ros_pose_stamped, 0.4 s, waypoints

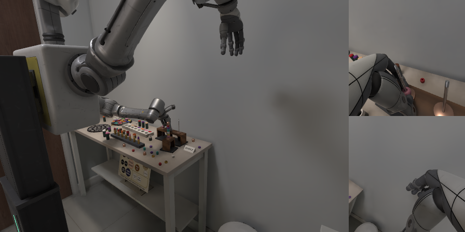R 500 -455 1338, 0 0 -100, 100 0 0, 104, tips 9 -10 133, 25 112 135, 7 113 135, -11 113 131. L 649 -23 880, 25 -24 -94, -69 -72 0, 5, tips 17 -36 122, 18 -67 124, 7 -48 73, -11 -45 65. Base. Camera -230 -766 1298, 75 60 -27, 62 -78 -2
right_pose: {position: {x: 0.4996, y: -0.4548, z: 1.3376}, orientation: {x: -0.707, y: -0.707, z: 0.000, w: 0.002}}
right_gripper: {position: 0.1037}
right_thumb: {thumb_x: 0.0088, thumb_y: -0.0099, thumb_z: 0.1331}
right_index: {index_x: 0.0249, index_y: 0.1122, index_z: 0.1349}
right_middle: {middle_x: 0.0065, middle_y: 0.1127, middle_z: 0.1353}
right_ring: {ring_x: -0.0114, ring_y: 0.1131, ring_z: 0.1313}
left_pose: {position: {x: 0.6492, y: -0.0228, z: 0.8802}, orientation: {x: 0.913, y: -0.368, z: 0.163, w: 0.066}}
left_gripper: {position: 0.0052}
left_thumb: {thumb_x: 0.0172, thumb_y: -0.0358, thumb_z: 0.1224}
left_index: {index_x: 0.0182, index_y: -0.0667, index_z: 0.1239}
left_middle: {middle_x: 0.0071, middle_y: -0.0477, middle_z: 0.0731}
left_ring: {ring_x: -0.0108, ring_y: -0.0448, ring_z: 0.0651}
base: {forward: 0.0000, left: 0.0000, turn_left: 0.000}

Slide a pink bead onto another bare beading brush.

right_pose: {position: {x: 0.4996, y: -0.4551, z: 1.3374}, orientation: {x: -0.707, y: -0.707, z: 0.000, w: 0.001}}
left_pose: {position: {x: 0.6491, y: -0.0229, z: 0.8793}, orientation: {x: 0.914, y: -0.365, z: 0.162, w: 0.065}}
left_gripper: {position: 0.0084}
left_thumb: {thumb_x: 0.0166, thumb_y: -0.0330, thumb_z: 0.1223}
left_index: {index_x: 0.0178, index_y: -0.0700, index_z: 0.1238}
left_middle: {middle_x: 0.0071, middle_y: -0.0477, middle_z: 0.0728}
left_ring: {ring_x: -0.0108, ring_y: -0.0448, ring_z: 0.0645}
base: {forward: -0.0001, left: 0.0001, turn_left: 0.000}
